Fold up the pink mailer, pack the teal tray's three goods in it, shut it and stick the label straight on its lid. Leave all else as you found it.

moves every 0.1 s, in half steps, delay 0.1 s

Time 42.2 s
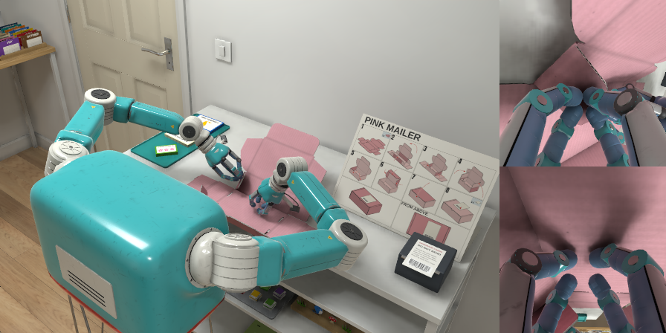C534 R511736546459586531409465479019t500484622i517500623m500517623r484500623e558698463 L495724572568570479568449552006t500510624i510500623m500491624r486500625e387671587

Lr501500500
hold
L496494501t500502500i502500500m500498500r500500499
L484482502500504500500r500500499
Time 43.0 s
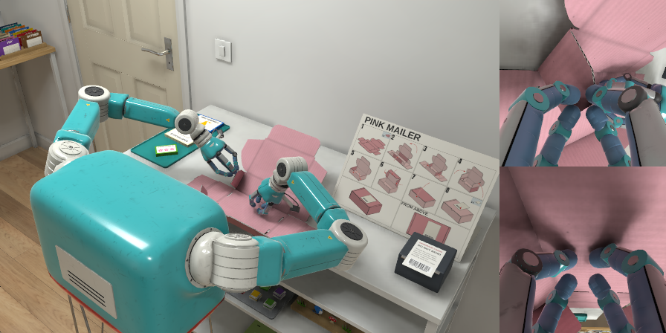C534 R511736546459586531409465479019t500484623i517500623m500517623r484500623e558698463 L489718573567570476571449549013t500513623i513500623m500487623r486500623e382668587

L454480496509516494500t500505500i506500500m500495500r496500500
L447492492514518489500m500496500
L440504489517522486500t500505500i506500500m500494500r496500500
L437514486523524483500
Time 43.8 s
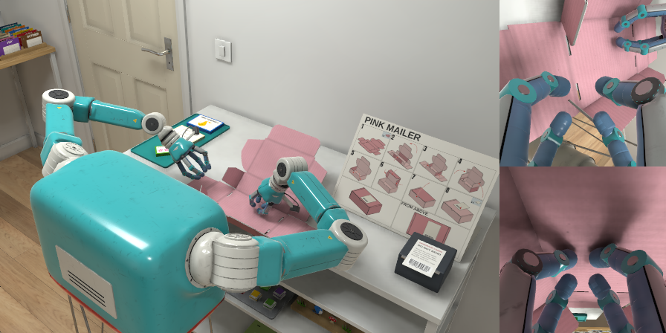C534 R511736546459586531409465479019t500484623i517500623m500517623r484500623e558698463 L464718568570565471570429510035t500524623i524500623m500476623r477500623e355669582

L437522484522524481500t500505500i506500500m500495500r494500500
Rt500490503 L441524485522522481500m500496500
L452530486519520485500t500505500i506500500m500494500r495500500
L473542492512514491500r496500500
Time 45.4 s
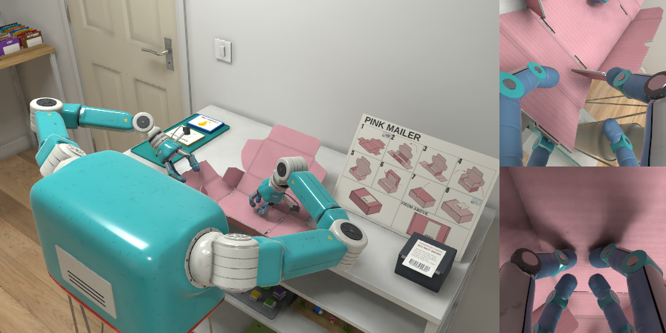C534 R511736546459586530409465479019t500484623i516500623m500517623r484500623e558698463 L458716565568560457550420467057t500534624i534500623m500464623r466500623e350674579

L573454444503502505500m500503500
L577474443504500507500e592480526
L574492448504500507500e591482520
L568508458503500505500m500503499
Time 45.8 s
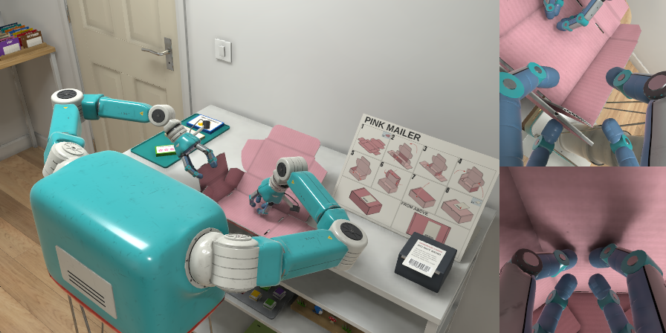C534 R511736546460586531409465479019t500484623i516500623m500517623r484500623e558698463 L473706554563565457553424463057t500534624i534500623m500464623r466500623e367669585

Rt500491503 L553518472m500504499
L532516487498498502500m500506499
L511510502i503500501m500509500
L487502513498498498500i504500501m500510500
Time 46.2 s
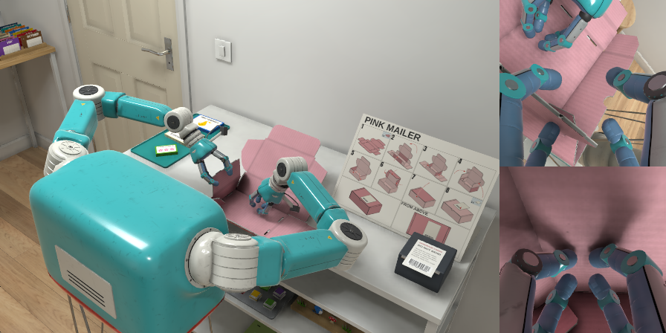C534 R511736546460586531409465479019t500484623i516500623m500517623r484500623e558697463 L484707546561568459556427461061t500535624i532500623m500460623r466500623e381668587

L463496527i505500501m500511500
L441494540m500511499
L428496551i504500500m500511498
Ri516500504 L427500556i503500500
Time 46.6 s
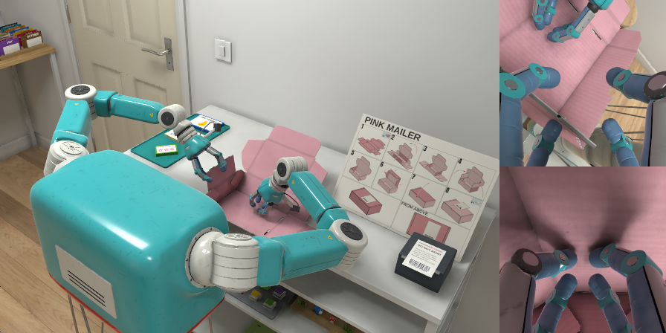C534 R511736546459586531409465479019t500484623i516500623m500517623r484500623e558697463 L477706551561568460555427461057t500535624i534500623m500464624r466500623e372667586

L432488554498498502500
L441462548503500505500i499500500m500498501
L467446536499490515500i498500500m500494501
L516460515485466532500m500494501
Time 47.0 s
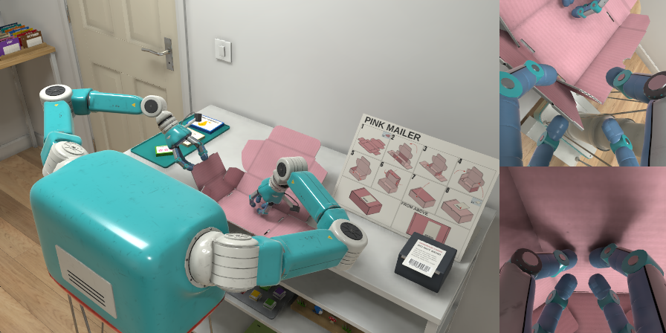C534 R511736546459586531409465479019t500484623i517500623m500517623r484500623e558697463 L461702563561569460557427461049t500534624i537500624m500472622r466500623e357665582

L553482498476446547500i498500500
L565494489475436551500e599458519
L564500485477430550500e601456512
L562510482480426548500e599460504
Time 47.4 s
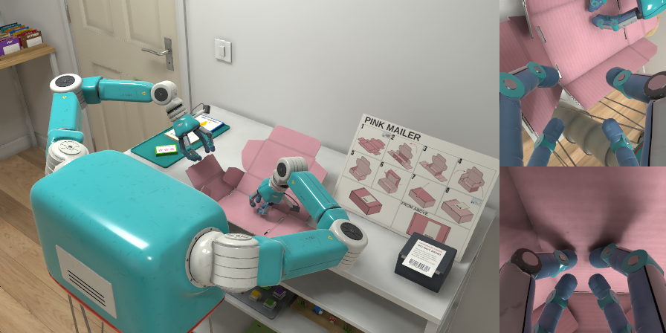C534 R511736546459586531409465479019t500484622i517500623m500517623r484500623e558698463 L469697563550581469584446497055t500534624i535500624m500466623r466500623e370657585

L558520476482422545500t500499500r501500500e602466497
L556524475485422542500e604468489
Ri516500505 L554528475487422542500e604468480
L550536476488422540500e603478475
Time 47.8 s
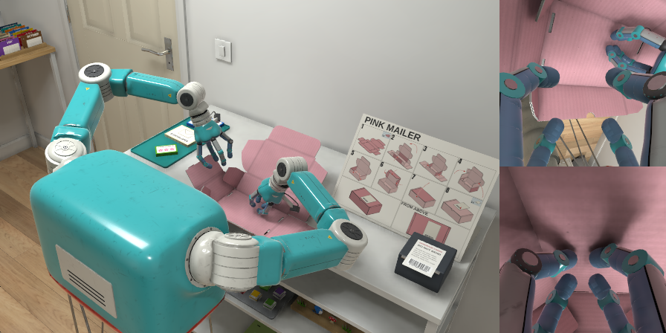C534 R511736546459586531409465479019t500484622i517500623m500517623r484500623e558697463 L482701559535592482583479552054t500534624i534500624m500466623r466500623e392649584

L541548480492424537500i499500500m500501500e594490472
L527566486497424533500e579506476
L519578492502424528500e572514475
L511586495506426527500
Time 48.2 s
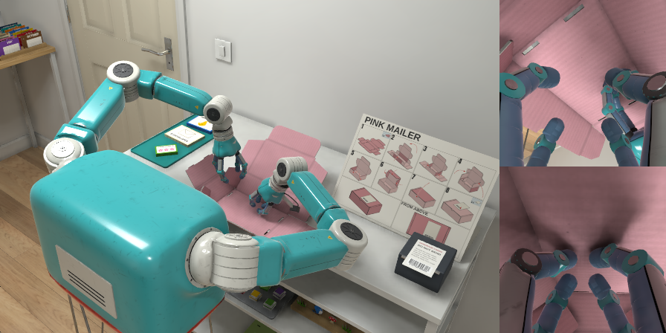C534 R511736546459586531409465479019t500484622i517500623m500517623r484500623e558698463 L491713555515598491541502591054t500534624i534500624m500467623r466500623e413646579

L509582496505434523500
L505570497504454516500
L502550500502474510500
Rt500490504 L500524500
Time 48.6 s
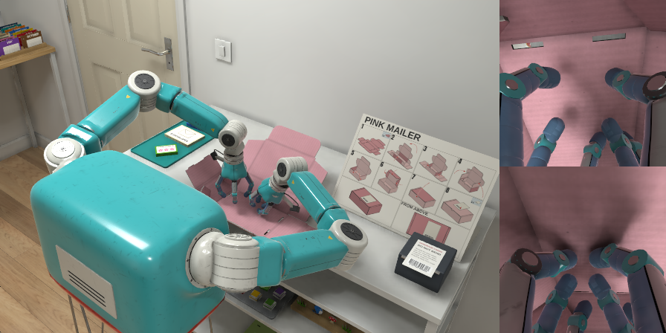C534 R511736546459586531409464479019t500484622i517500623m500517623r484500623e558698463 L492731554501600499495501600053t500534624i533500624m500467623r466500623e426652574

Ri516500506
hold
hold
R505486487i516500505 L502512500
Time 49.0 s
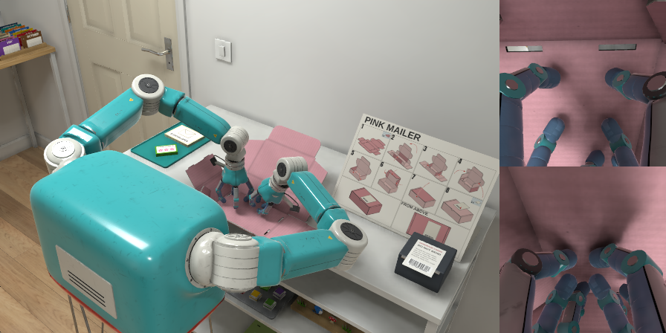C534 R511736546459586531409465479019t500484623i516500623m500517623r484500623e558698463 L492734554499600499490501600053t500534624i533500624m500467623r466500623e428654573

R511454475500496498500t500496502i506500503m500498499r502500499 L500524500
R513436456515474494500t500503499i501500500m500499500r501500500 L500516498
R511438440532450489500t500507498i489500497 L497514497500500500500
R509450432542434484500t500509497i484500494m500495498r505500498
